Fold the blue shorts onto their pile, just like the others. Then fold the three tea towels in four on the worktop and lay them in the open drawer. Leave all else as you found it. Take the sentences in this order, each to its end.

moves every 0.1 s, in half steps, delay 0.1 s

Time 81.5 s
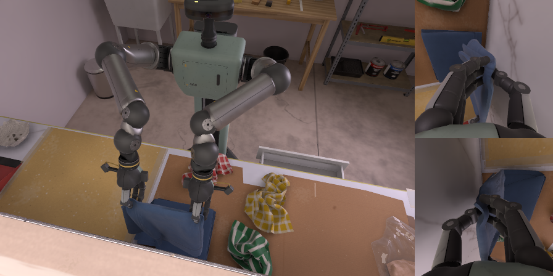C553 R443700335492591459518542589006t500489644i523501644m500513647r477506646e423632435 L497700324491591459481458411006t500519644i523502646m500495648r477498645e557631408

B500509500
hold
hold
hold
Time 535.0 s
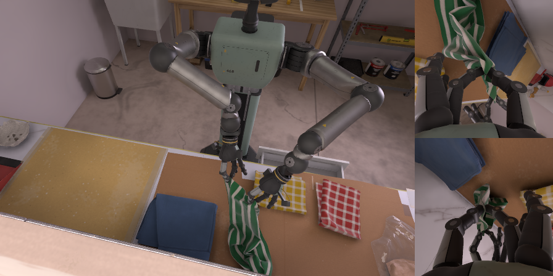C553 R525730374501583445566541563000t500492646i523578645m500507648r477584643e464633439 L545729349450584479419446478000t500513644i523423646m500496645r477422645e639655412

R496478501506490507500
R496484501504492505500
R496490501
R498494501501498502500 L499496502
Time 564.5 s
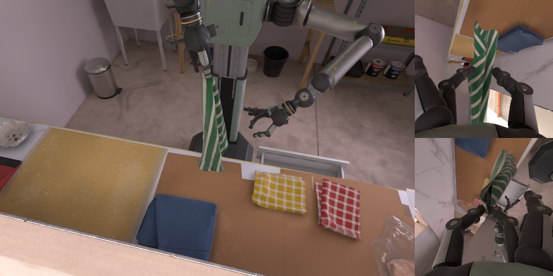C553 R502627409528592471484534593000t500494645i523578645m500507649r477587642e440577492 L551711420422559478527500404030t500525645i523397629m500477647r477398629e661640484

R494500502506522486500 L495508512500494500500
R494498502506524484500 L497508511500494500500
R495500504506524484500 L497508511498494501500
R495500504506522486500 L497508511498496501500
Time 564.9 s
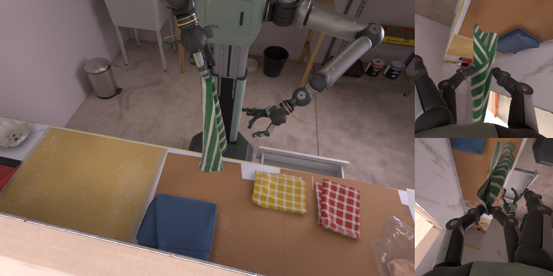C553 R501628408533590470505530595000t500494645i523578645m500507649r477587642e435580491 L551713422423559475531500405030t500525645i523397629m500477647r477398629e662641485

R494500502508522485500 L498508513500496500500
R496500501508522483500 L498508513500494500500
R494500502506522484500 L497510511500494500500
R494500502506522486500 L495508512500494500500
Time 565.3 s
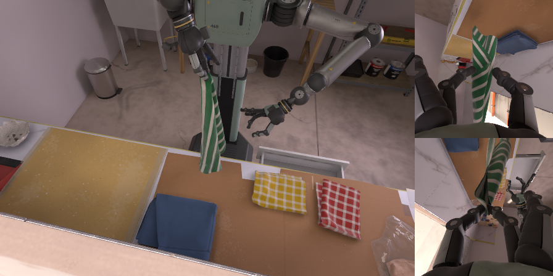C553 R501628408538587469525523594000t500494645i523578645m500507649r477587642e431584490 L551715424424558471535500406030t500525645i523397629m500477647r477398629e662641486

R494500502506522486500 L495508512500494500500
R497500503506522486500 L497508511500496500500
R497502503506522486500 L497508511498496501500
R496502501506522486500 L497508511498494501500
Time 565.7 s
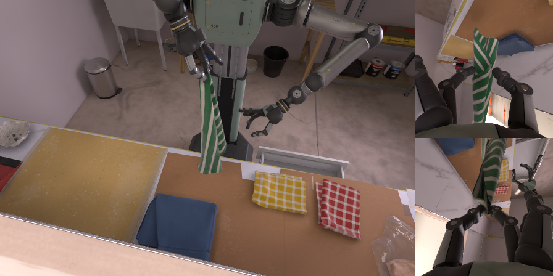C553 R500628407542584466542515589000t500494645i523578645m500507649r477587642e426588490 L550717426425558469539500408030t500525645i523397629m500477647r477398629e662642487

R496504501506522486500 L497508511501494502500
R496506501503522489500 L497506511501496502500
R496514501502520491500e488510501 L496506509500496500500
R499518502502516493500e492510500 L496506509500496500500
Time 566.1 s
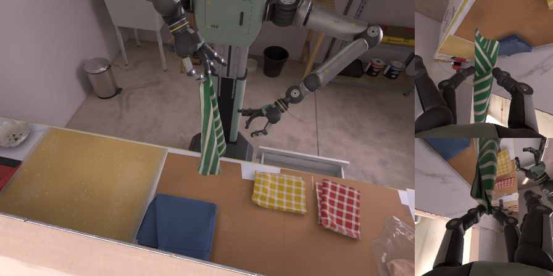C553 R500630407544582462558506581000t500494645i523578645m500507649r477587642e423592490 L550719428426557466542500409030t500525645i523397629m500477647r477398629e662643487

R499522502503516495500 L496504509500496500500
R499524502503516495500 L498504507
R499522502503514495500 L498504507500498500500
R497518503501510496500 L498502507498498501500
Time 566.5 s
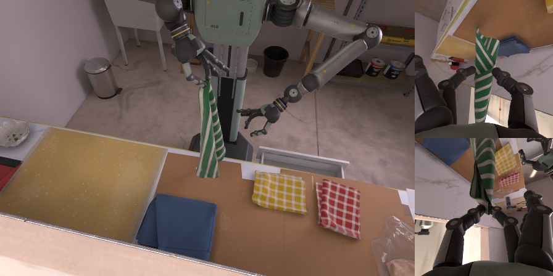C553 R500635406542580458569501572000t500494645i523578645m500507649r477587642e420595490 L549721429427558464545500411030t500525645i523397629m500477647r477398629e662644487

R497516503501508496500 L498502507498498501500
R497512503501508498500 L498502507500498500500
R499510502501506498500
R499504502499504498500
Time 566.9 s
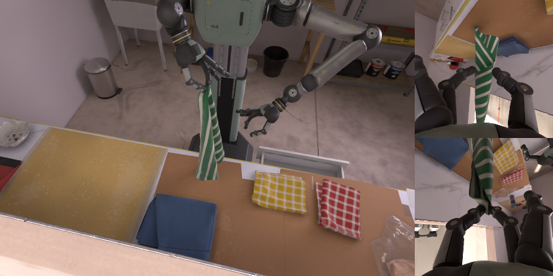C553 R500639406542580457573499568000t500494645i523578645m500507649r477587642e419598489 L549722430427557462546500411030t500525645i523397629m500477647r477398629e662644487

hold
hold
hold
hold
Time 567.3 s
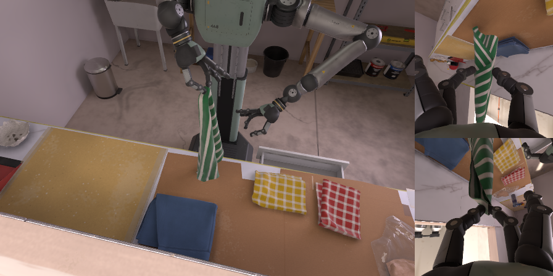C553 R500639406541580456574498567000t500494645i523578645m500507649r477587642e418598490 L549722430427557462546500411030t500525645i523397629m500477647r477398629e662644487

hold
hold
hold
hold
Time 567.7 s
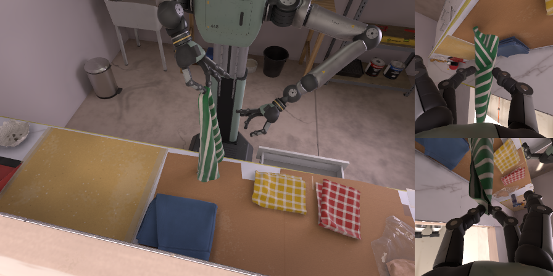C553 R500639406542580456574498567000t500494645i523578645m500507649r477587642e418598490 L549722430427557462546500411030t500525645i523397629m500477647r477398629e662644487

hold
hold
hold
hold
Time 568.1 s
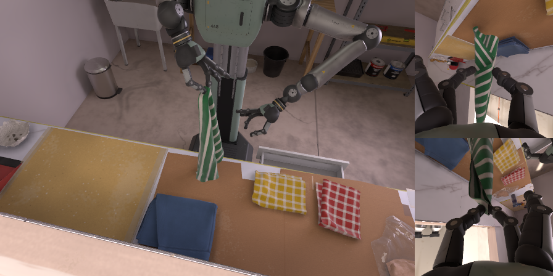C553 R500639406542580456574498567000t500494645i523578645m500507649r477587642e418598490 L549722430427557462546500411030t500525645i523397629m500477647r477398629e662644487

hold
hold
hold
hold
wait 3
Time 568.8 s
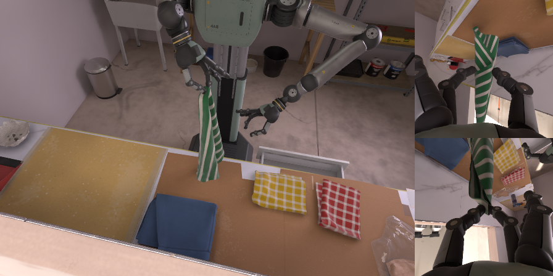C553 R500639406542580456574498567000t500494645i523578645m500507649r477587642e418598490 L549722430427557462546500411030t500525645i523397629m500477647r477398629e662644487

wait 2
R497498505502502499500
R497496505503504497500 L499500502
R499496502503508495500 L499502502
R497496503505510494500 L497502503
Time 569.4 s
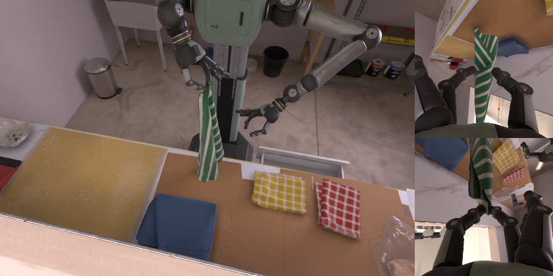C553 R500639406542580456576496565000t500494645i523578645m500507649r477587642e419598489 L549722430427557462546500411030t500525645i523397629m500477647r477398629e662644487

R497496505507512494500
R497494505508514491500 L497502503
R499492502508514491500 L497504503
R499492502509516489500
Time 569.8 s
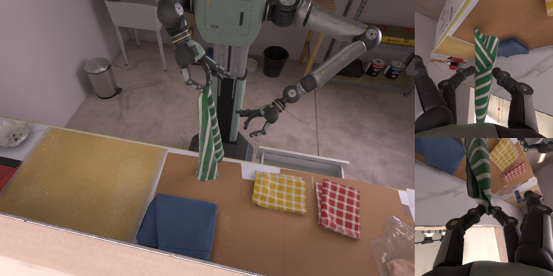C553 R500638406542580456581489557000t500494645i523578645m500507649r477587642e419598489 L549723430427557462546500411030t500525645i523397629m500477647r477398629e662645487

R497492505511518488500 L496502501
R495492504511522488500 L496504501
R497492503513524486500 L497506503498500501500
R497492505514524485500 L497506503
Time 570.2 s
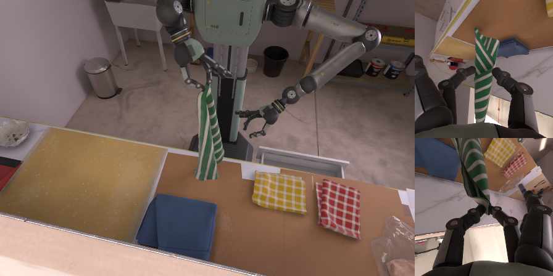C553 R499637406542580457587477543000t500494645i523578645m500507649r477587642e419599489 L549724429427557462546500411030t500525645i523397629m500477647r477398629e662645486

R497492505514524485500 L497506503
R497492503513524486500 L497506503
R497492503513524486500 L496506501
R497492503514526485500 L496506501
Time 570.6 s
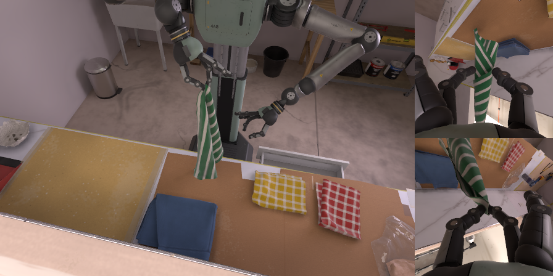C553 R499635406543580458590462521000t500494645i523578645m500507649r477587642e419600488 L548726429427557462546500411030t500525645i523397629m500477647r477398629e661646485

R495494504514526485500 L497506503501500502500
R495494506514524485500 L497504503
R497496505514524483500 L495504504
R497496503514524483500e498502501 L494506502498500501500
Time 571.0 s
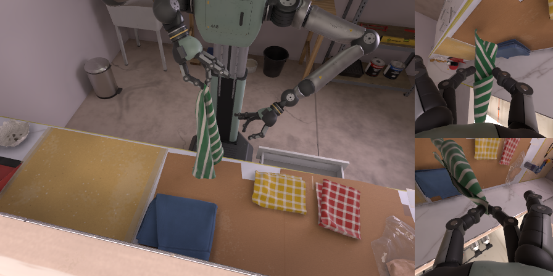C553 R499634406544580459588452502000t500494644i523578645m500507649r477587642e419601487 L548727429426556462546501411030t500525645i523397629m500477647r477398629e661647485

R495498504514524485500e497492505 L496506501e492500488
R495496506513526486500e498490507 L499506502
R495498506514526485500 L499506502
R495498506514524485500 L497506503
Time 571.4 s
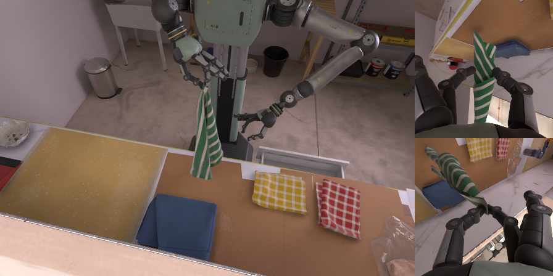C553 R498634406545579458580443479000t500494644i523578645m500507649r477587642e418600488 L547729429426556462546500411030t500525645i523397629m500477647r477398629e660647483

R497498505514524485500 L496504501
R495498506516524485500 L496506501
R493498506516524485500 L495506504
R495498506514524485500 L495506504499500502500
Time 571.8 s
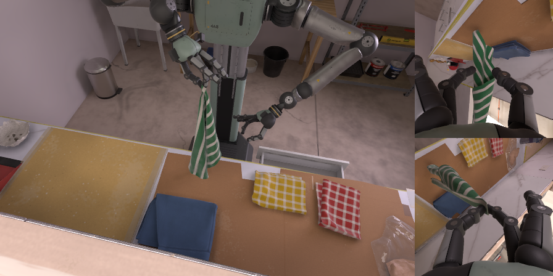C553 R498634406547579460567439458000t500494644i523578645m500507649r477587642e418602488 L547731429426556462546500411030t500525645i523397629m500477647r477398629e659648482

R496498507515524487500e499494502 L497506503
R494498508517524487500e496486509 L499506502
R494498508514524485500e497494505 L498504501
R493500506514524485500 L496506501
